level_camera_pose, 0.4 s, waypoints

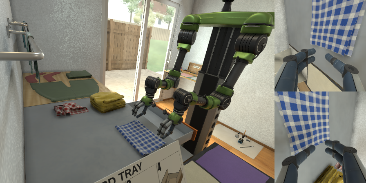R 53 481 823, -53 74 -41, -59 -67 -45, 25, tips 0 -22 145, 12 21 147, -12 20 146. L 196 481 636, -53 74 -41, 59 67 45, 25, tips 0 21 145, 12 -21 146, -12 -20 146. Base. Camera 1382, 4 36 93, 99 -12 0
R513620456447574459441433455025t500500500i500500500m500500500 L549620409447574459559567545025t500500500i500500500m500500500 B500500500

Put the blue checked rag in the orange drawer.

L549620409446574459559567545024t500501501m500500501 B567505508
